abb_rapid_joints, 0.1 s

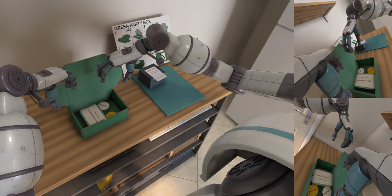R joints 60 23 -49 105 61 -65 -13, 654 122 1095, 19 21 -96, 30 92 26, 77, tips 21 8 154, 30 105 155, 6 106 155. L joints 32 49 -2 108 83 -77 -32, 636 339 1115, 18 -17 -97, -57 78 -25, 71, tips 21 -12 153, 30 -104 154, 5 -104 154. Torso joints 555. Base. Camera 64 425 1650, 54 -46 -71, -57 -82 9
T_ROB_R: MoveAbsJ [59.6,22.6,-48.7,105.3,60.8,-65.3,-13.0], vmax, fine, tool0;
T_ROB_R: g_MoveTo 77.1;
T_ROB_R: Set_thumb [21.2,8.1,153.8];
T_ROB_R: Set_index [29.8,105.5,155.2];
T_ROB_R: Set_middle [6.3,105.7,154.7];
T_ROB_L: MoveAbsJ [32.2,48.7,-2.4,108.0,82.6,-76.6,-32.3], vmax, fine, tool0;
T_ROB_L: g_MoveTo 71.4;
T_ROB_L: Set_thumb [21.3,-12.1,153.2];
T_ROB_L: Set_index [29.5,-104.3,154.3];
T_ROB_L: Set_middle [5.4,-103.6,154.3];
Set_torso [555.4];
Set_base [0.0,0.0,0.0];

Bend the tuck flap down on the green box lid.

T_ROB_R: MoveAbsJ [60.5,21.4,-46.7,108.6,49.6,-68.7,3.6], vmax, fine, tool0;
T_ROB_R: g_MoveTo 75.0;
T_ROB_R: Set_thumb [21.6,9.4,153.8];
T_ROB_R: Set_index [29.8,104.0,155.2];
T_ROB_R: Set_middle [6.3,104.8,154.6];
T_ROB_L: MoveAbsJ [36.7,46.7,-5.0,109.6,77.0,-75.0,-23.4], vmax, fine, tool0;
T_ROB_L: g_MoveTo 71.7;
T_ROB_L: Set_thumb [21.3,-11.9,153.2];
T_ROB_L: Set_index [29.5,-104.1,154.3];
T_ROB_L: Set_middle [5.4,-103.8,154.3];
Set_base [0.0,0.1,0.0];
